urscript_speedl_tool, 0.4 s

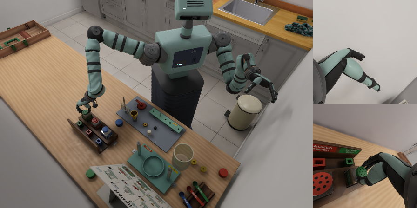R -401 918 671, -1 100 -7, -100 -1 0, 30, tips 12 18 105, 18 61 105, 4 60 105. L 421 557 499, -48 13 -87, -86 11 49, 81, tips 13 10 103, 18 -89 104, 3 -89 105. Base. Camera 1896, 2 78 63, 100 -2 0

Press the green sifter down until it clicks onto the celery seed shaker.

speedl(in_tool([0.007, 0.001, -0.037, 0.02, -0.16, 0.02]), a=5) # right
rq_move(135) # right
set_thumb([-0.001, -0.012, 0.001]) # right
set_index([0.000, 0.012, 0.001]) # right
set_middle([0.000, 0.012, 0.000]) # right
speedl(in_tool([0.000, 0.000, 0.000, 0.00, 0.00, 0.00]), a=5) # left
rq_move(0) # left
set_thumb([0.000, 0.000, 0.000]) # left
set_index([0.000, 0.000, 0.000]) # left
set_middle([0.000, 0.000, 0.000]) # left
set_base([0.000, 0.000, 0.000])
